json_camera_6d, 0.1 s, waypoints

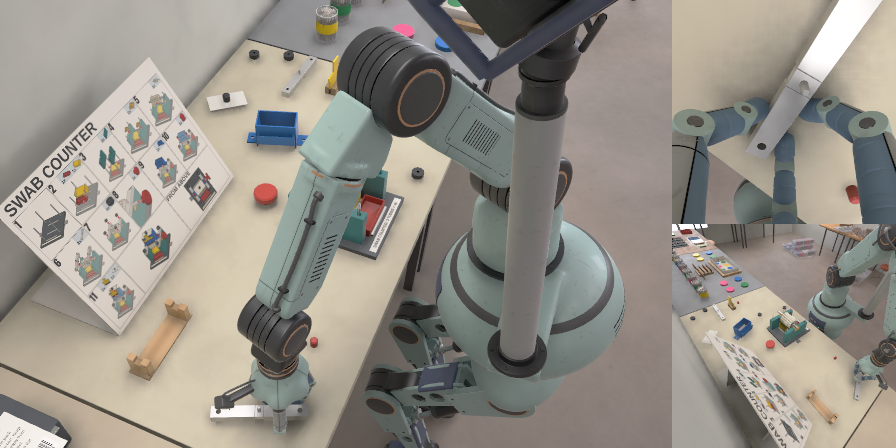R -86 295 1050, -2 65 76, -2 -76 65, 27, tips 0 -22 147, 18 11 147, -18 11 147. Base. Camera 1013, 2 -64 -77
{"arm": {"position": [-0.086, 0.295, 1.050], "rotation": [-1.000, 0.000, -0.030, -0.019, -0.763, 0.646], "gripper": 0.027, "thumb": [0.000, -0.022, 0.147], "index": [0.018, 0.011, 0.147], "middle": [-0.018, 0.011, 0.147]}, "base": [0.000, 0.000, 0.000]}

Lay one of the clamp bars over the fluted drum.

{"arm": {"position": [-0.087, 0.295, 1.050], "rotation": [-1.000, -0.005, -0.017, -0.007, -0.768, 0.640], "gripper": 0.024, "thumb": [0.000, -0.023, 0.147], "index": [0.019, 0.010, 0.147], "middle": [-0.014, 0.009, 0.147]}, "base": [0.000, 0.000, 0.000]}
